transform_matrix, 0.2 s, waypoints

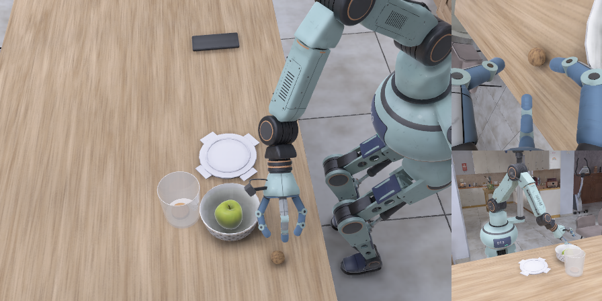R 386 412 829, 3 73 -68, -3 -68 -73, 67, tips 0 -41 147, 36 22 147, -36 21 147. Camera 538 1136 2040, -2 -64 -77, -100 8 -4
matrix: 0.999 -0.034 0.030 0.386 -0.045 -0.677 0.734 0.412 -0.005 -0.735 -0.678 0.829; gripper: 0.067; thumb: 0.000 -0.041 0.147; index: 0.036 0.022 0.147; middle: -0.036 0.021 0.147

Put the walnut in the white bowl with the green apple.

matrix: 0.999 -0.036 0.025 0.403 -0.042 -0.674 0.738 0.416 -0.010 -0.738 -0.674 0.828; gripper: 0.068; index: 0.037 0.022 0.147; middle: -0.035 0.021 0.147
